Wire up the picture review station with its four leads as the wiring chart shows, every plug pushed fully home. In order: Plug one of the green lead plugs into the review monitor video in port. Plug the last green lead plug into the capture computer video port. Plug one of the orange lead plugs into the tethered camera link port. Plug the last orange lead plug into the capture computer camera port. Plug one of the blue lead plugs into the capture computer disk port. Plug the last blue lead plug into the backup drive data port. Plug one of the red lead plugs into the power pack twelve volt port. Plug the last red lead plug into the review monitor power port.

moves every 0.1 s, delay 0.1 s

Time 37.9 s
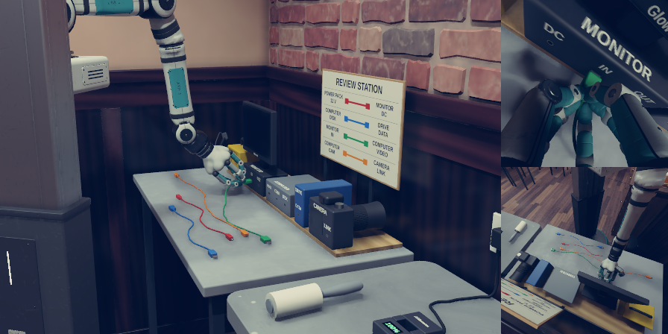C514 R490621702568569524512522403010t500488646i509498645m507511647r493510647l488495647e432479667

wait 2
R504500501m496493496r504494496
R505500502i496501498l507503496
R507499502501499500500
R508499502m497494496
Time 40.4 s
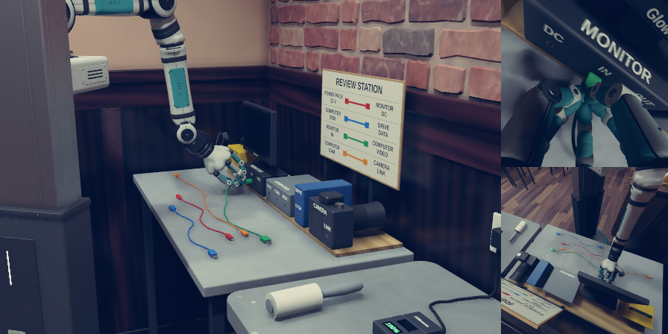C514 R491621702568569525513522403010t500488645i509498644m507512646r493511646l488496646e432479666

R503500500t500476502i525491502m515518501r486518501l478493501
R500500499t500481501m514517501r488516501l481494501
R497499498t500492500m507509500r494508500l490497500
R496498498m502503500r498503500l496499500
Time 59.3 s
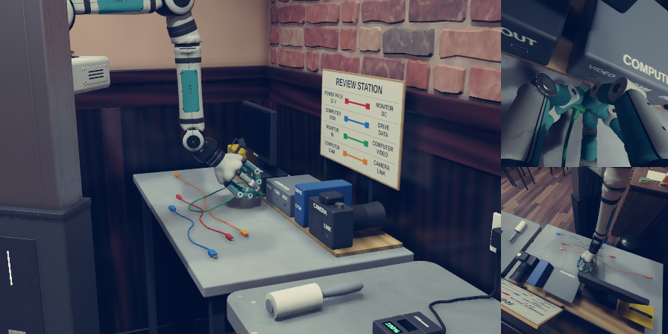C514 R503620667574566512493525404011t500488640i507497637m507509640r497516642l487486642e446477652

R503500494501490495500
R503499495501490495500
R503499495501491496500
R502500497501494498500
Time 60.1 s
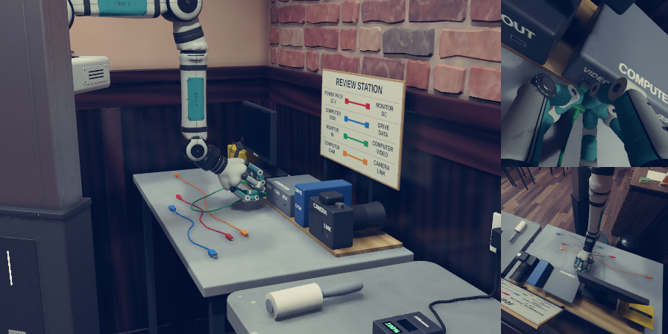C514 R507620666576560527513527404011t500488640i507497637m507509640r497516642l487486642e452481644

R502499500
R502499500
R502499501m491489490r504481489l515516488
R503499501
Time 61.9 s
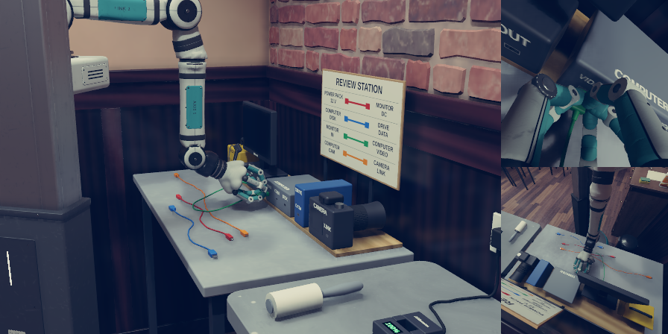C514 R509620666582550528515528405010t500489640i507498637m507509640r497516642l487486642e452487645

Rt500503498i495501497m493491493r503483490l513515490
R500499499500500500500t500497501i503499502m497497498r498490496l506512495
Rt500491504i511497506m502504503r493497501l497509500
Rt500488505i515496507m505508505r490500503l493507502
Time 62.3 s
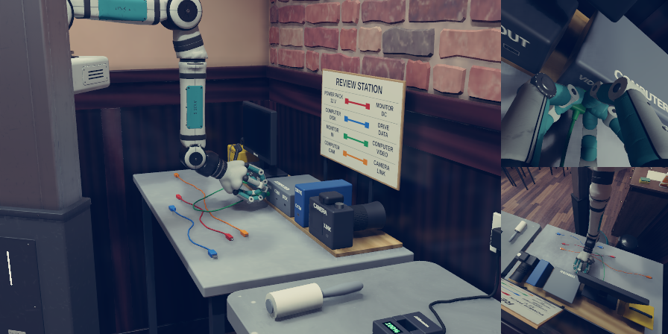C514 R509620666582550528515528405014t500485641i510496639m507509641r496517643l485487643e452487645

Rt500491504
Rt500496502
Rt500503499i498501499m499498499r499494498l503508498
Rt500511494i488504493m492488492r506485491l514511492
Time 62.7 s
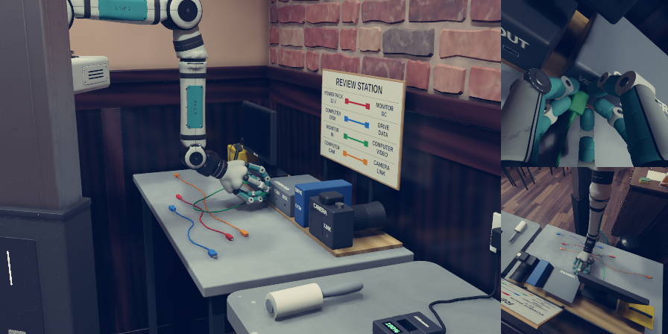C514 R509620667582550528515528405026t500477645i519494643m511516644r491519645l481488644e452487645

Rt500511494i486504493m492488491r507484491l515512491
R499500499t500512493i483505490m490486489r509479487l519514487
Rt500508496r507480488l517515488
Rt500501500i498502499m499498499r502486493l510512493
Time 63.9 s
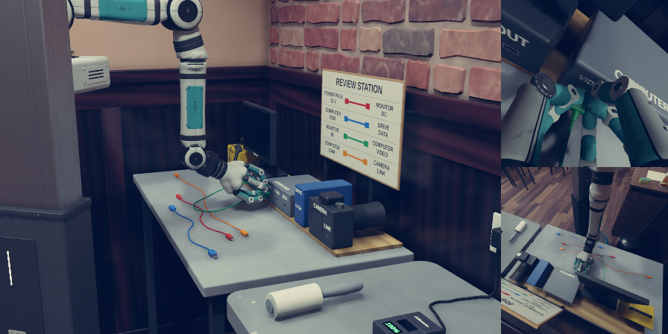C514 R509620666582550528515528405010t500489639i508497637m506509640r496516642l487486642e452487645

Rt500496502i503499502m498498498r499491496l505512496
Rt500501499i497502498m494493494r503485491l512515491
Ri495502497r504484491
R500499500t500504497i493503495m493491492r505483489l514516489
R501499500t500505497i492503495m493490491r506481488l515516488
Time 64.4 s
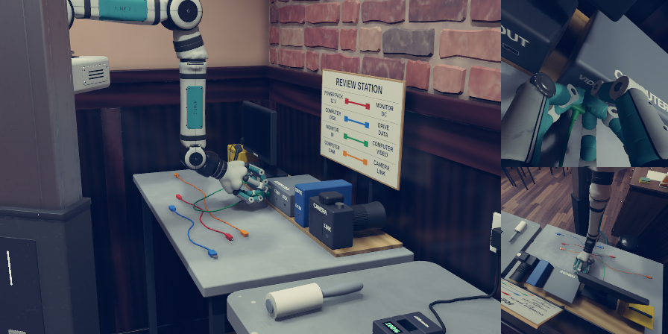C514 R509620666582550528515528405010t500489639i508497637m506509640r496516642l487486642e452487645

R502499500i492503495m492489491l516517488
Ri492503495
hold
R500499499
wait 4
Rt500504498m493490491l515517488
R501499500
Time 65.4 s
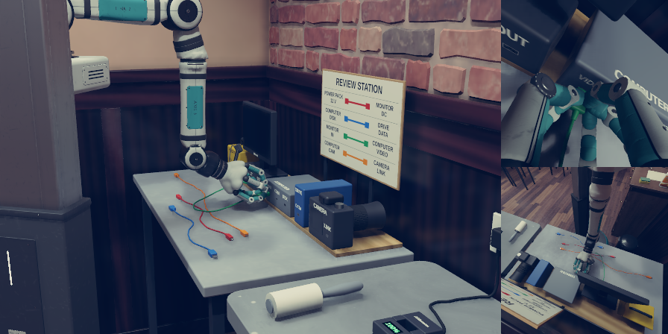C514 R509620666582550528515528405010t500489639i507498637m506509640r496516642l487486642e452487645

R503499501i493502496m493490492r505482489
R504499501t500503498r505483489l514516489
R505499501i494502496m494491493r504483490
Rt500502499i495502497l513516490
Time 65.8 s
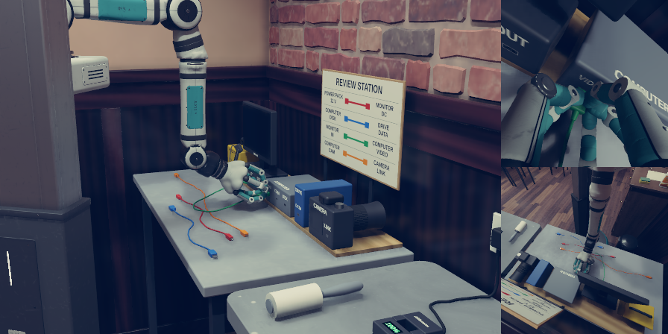C514 R509620666582551528515528405010t500489639i508498638m506509640r496516642l487486642e452487645

Rm494492494r504484491
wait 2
R503499501t500501499i496501497m495493494r504485491l513513491
Rt500494503i505498502m501501500r498493497l504510496
R502499500t500482506i519494507m510513505r489506503l489504502
Rt500476507i526492509m515520507r483513505l480501505
R500500499r482514504l479500504
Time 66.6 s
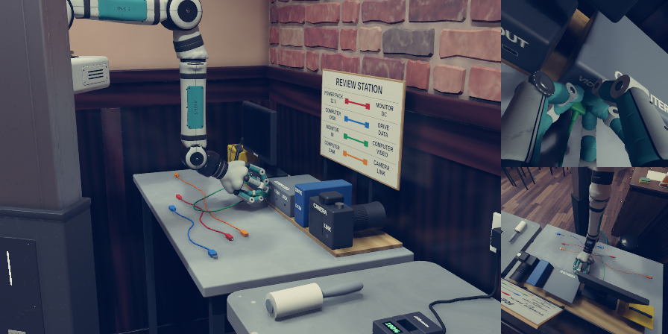C514 R510620667582550528515528405026t500477644i517494642m511515642r492519643l482486643e452487645

R499499499t500489502i518495505r487511502l482502503
R500497500t500494501i518495505r496504501l493502501
R499497499t500498500i519494505m501502500l499501500
R498497499t500501500i520494505r502499500l502500500
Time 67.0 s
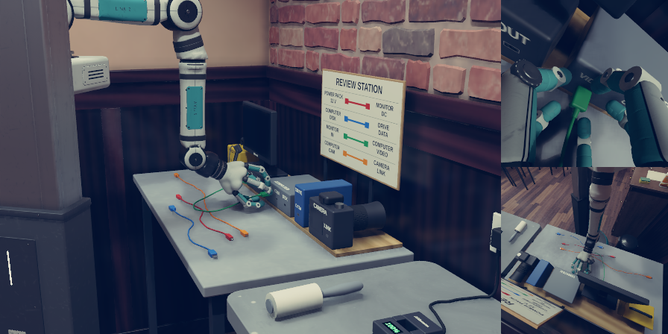C514 R508620666582550528515528405058t500463647i525492643m521528647r477531647l463489647e452487645

R498496499i519494505
R496495498i518495504
R494493498
R490491497i513496503
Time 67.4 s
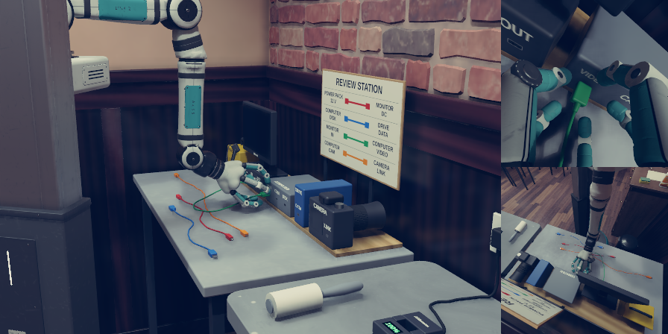C514 R507619665582550528515528405057t500464647i536488646m521529647r478530647l465489647e452486645

R487490495i499500500
R490493496i490503498
R496497498i489503498
hold
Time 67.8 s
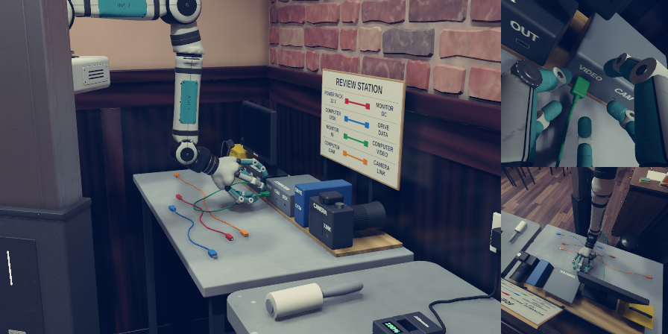C514 R502616664582550528515528405057t500464647i540487648m521529647r479530647l465489647e451483646

Ri496501499
hold
hold
R490491495t500504500i497501500m498497500r502497500l504501500
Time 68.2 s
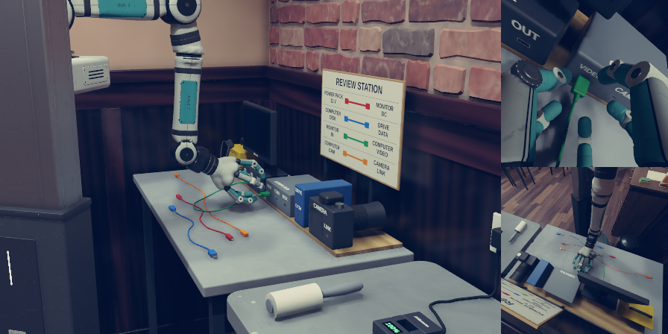C514 R503616664582550528515528405057t500464647i535489646m521529647r479530647l465489647e451483646

R482484491500501500500t500505500i496501500m497496500r503496500l505502500
R483484487501506502500t500505500i496501500m497496500r503496500l505502500
R488490485501512503500t500504500i496501500m497496500r503496500l505501500
R493494484501515503500t500504498i496502498m497496498r503496498l505502498
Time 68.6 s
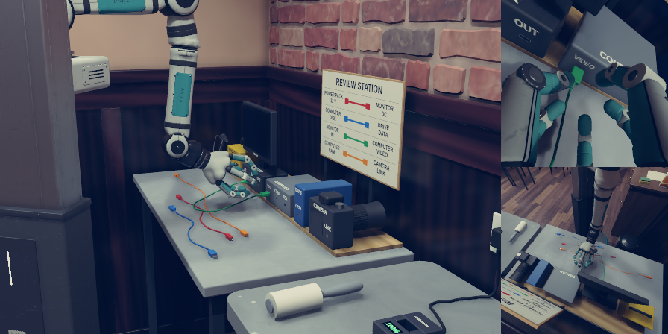C514 R497611660582552523509529405048t500469647i531490646m519526647r481526647l470490647e450478647

R495496483502517504500t500512495i485505494m491487493r509486493l516505493
R497496482502518505500t500500501i499501500m500500501r500499500l501500500
R497497482501518505500t500502500i496501499m498497499r502496499l504501499
R497497482501518504500t500494502i506498503m504506503r496506503l493498503
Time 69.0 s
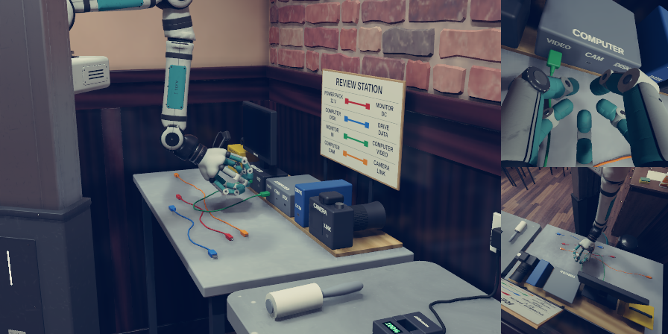C514 R495610651582558501479531407034t500474646i524492644m515520645r485520645l477492645e446472651

R497497482501517504500
R497498482502517504500
R497498482502518504500t500499501r499502501
R497500482501518505500
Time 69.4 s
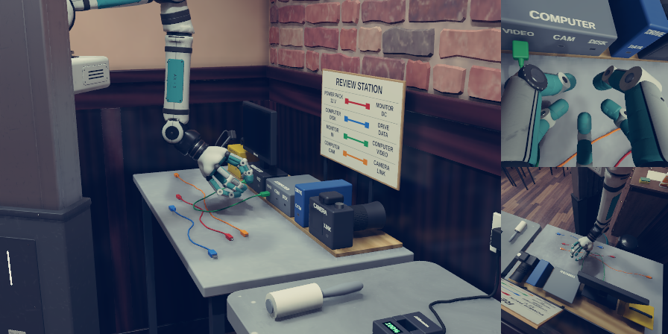C514 R493609642576563482454532417042t500471646i528491646m517523646r483523646l473491646e444468652

R497501483501517505500
R498501483502517504500
R498501482502518504500
R498503482501518505500
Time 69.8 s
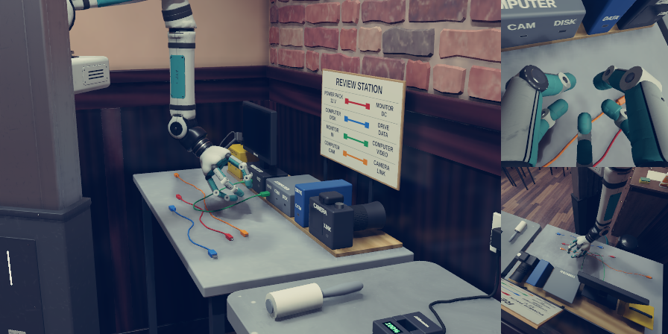C514 R492610635566568467435530431043t500471647i528491646m517524646r483524646l473491646e444466651

R498504483501517505500
R497504483502517504500
R497504482502517504500
R498505482502517505500
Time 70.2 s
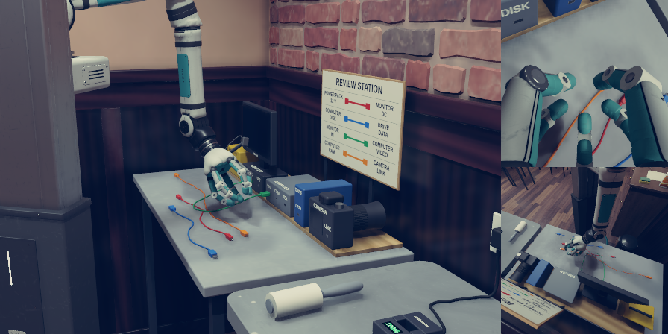C514 R491612627548573452415526454043t500471647i528491646m517524646r483524646l473491646e447466647

R499505482501517505500
R498504484501516504500
R498503486502514503500
R498502489501510503500
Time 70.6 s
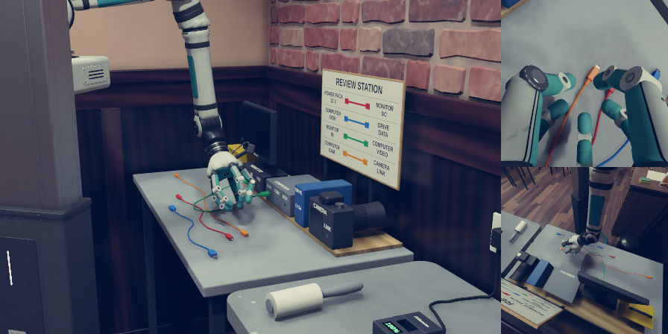C514 R490615620531577444405521476043t500471647i528491646m517524646r483524646l473491646e451467642

R498501492501507502500
R499500496
R499499498500501500500
hold
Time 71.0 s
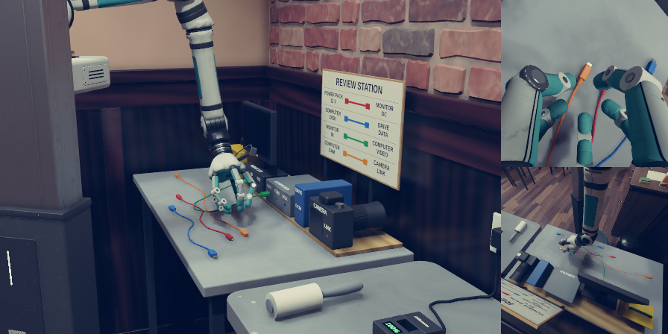C514 R490615617526578443403520483043t500471647i528491646m517524646r483524646l473491646e452468641

hold
R503505491
R507511483
R507513480
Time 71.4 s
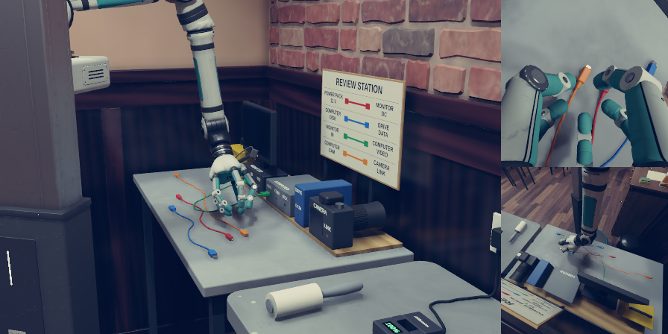C514 R491618614526578443403519483043t500471647i528491646m517524646r483524646l473491646e454470638

R507512481
R505511485
R504510489
R503510492
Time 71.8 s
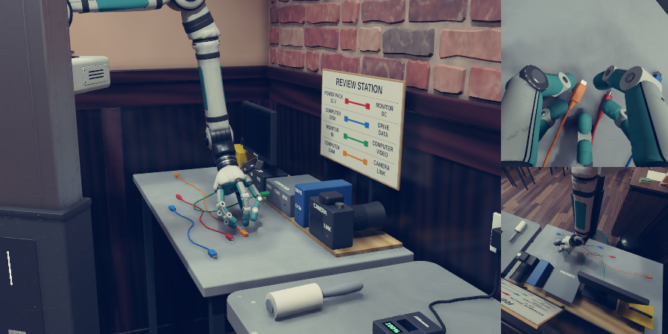C514 R494623608526578443403519483043t500471647i528491646m517524646r483524646l473491646e457475634

R502509492t500502499i499500500m500499500r501499500l501500500
R501506495t500506499i496501500m498497500r503496500l504501500
R500503498t500509500i493502500m496494500r505493500l508502500
Rt500510500i490503500m494492500r506492500l510503500
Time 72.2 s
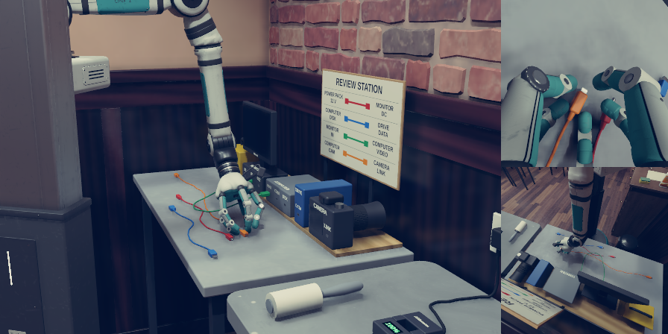C514 R495627605526578443403519483034t500476646i525492646m516521646r486520647l476492646e458478632

R499501499t500501500i497501499m498497499r502497499l503501499
Rt500505496i490503495m494492495r506491494l510504494
R499500500t500511493i483506489m490486489r510483488l517507488
R499497500t500515490i479507485m487482485r513479484l522509484
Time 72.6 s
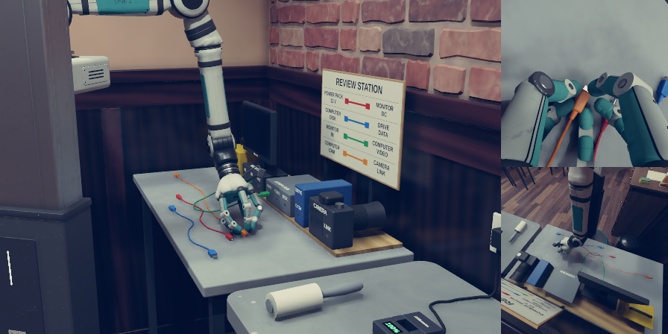C514 R495627605526578443403519483015t500485643i513496642m508511642r494515643l486491643e458479632

R499494500t500510494i486505490m491488490r508482487l517510488
R498491500m493491493r506484489l515511489
R496488499i492503495r505484490
R494483499
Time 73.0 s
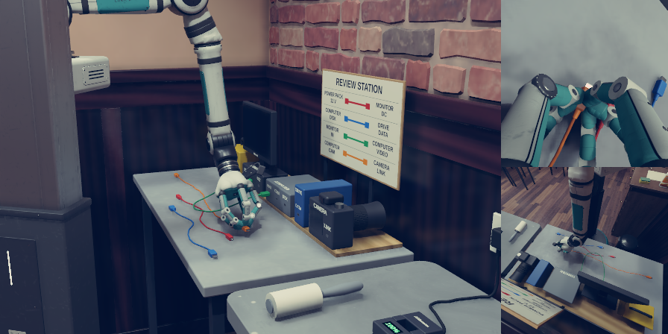C514 R494624605526578443404520482008t500488641i508497638m506508639r496514642l488491642e457476632

R493481500
R495488500
hold
R499499500499500500500
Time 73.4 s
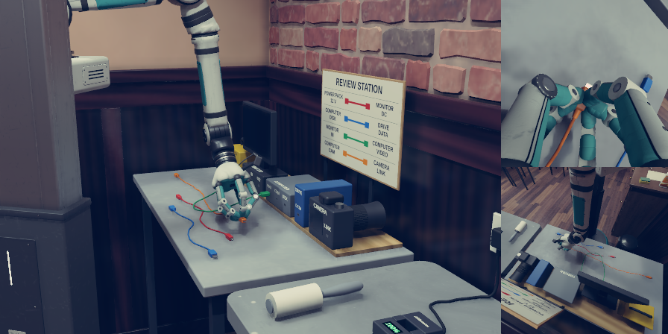C514 R493619606526578443404520482008t500488641i508497639m506508639r496514642l488491642e456471633

hold
hold
R499499499r504484490
R500499498500499500500t500509494i488505491m491488490r507480486l518513486
R504497494501495500500t500512491i484506487m489485486r509477482l522515481
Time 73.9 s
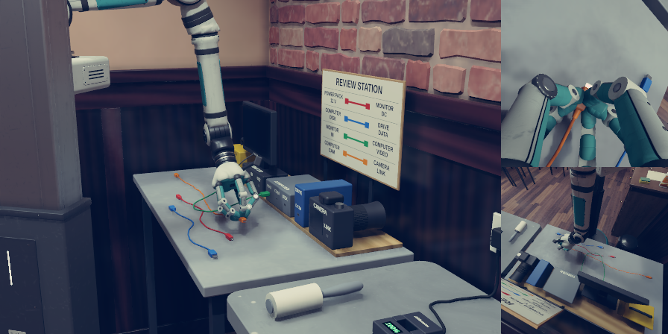C514 R493619606526577442404519482008t500488641i508497639m506508639r496514642l488491642e456471633

R510494489501491500500t500513490i483506486m488484485r510476481l523515480
R516492483500487500500t500512491
R519491480500484500500r510477481
R520493478501482500500
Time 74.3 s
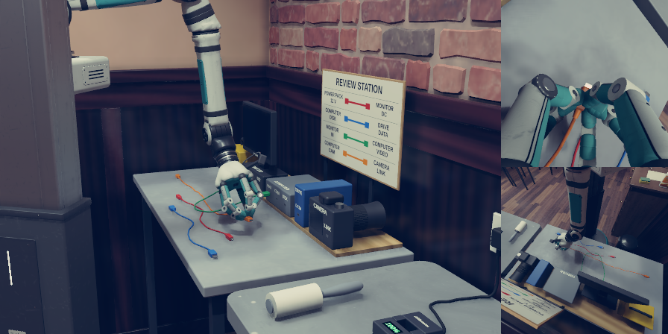C514 R498617602533578447407519470007t500489640i507497638m506508639r497513641l488491642e458469628

R522495478501482500500
R521498477501482500500l523514481
R522499477501481499500
R522500477501481499500
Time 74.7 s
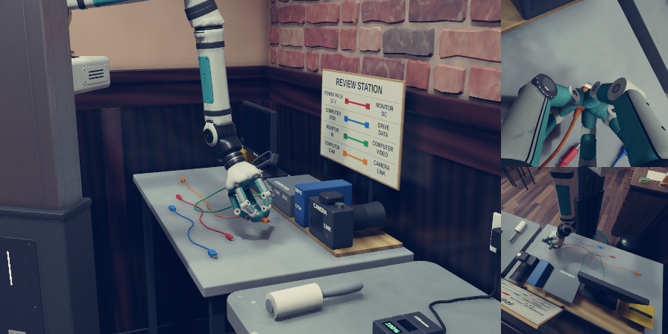C514 R508615592545579458418519446007t500489640i507497638m507508639r497513641l488491642e461466615

R522501477501482500500
R523501477500482500500
R523500478500481499500
R523501480501481500500
